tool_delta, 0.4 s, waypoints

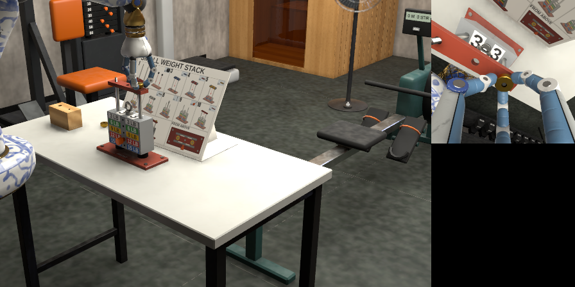R -239 516 1711, 0 100 0, 79 0 -61, 23, tips 0 -19 145, 19 11 146, -15 8 145. Base. Camera 773, 0 39 92, 100 0 0

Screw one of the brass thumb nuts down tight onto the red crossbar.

R500500499500500582485t500526484i466482476m531484476 B500500500
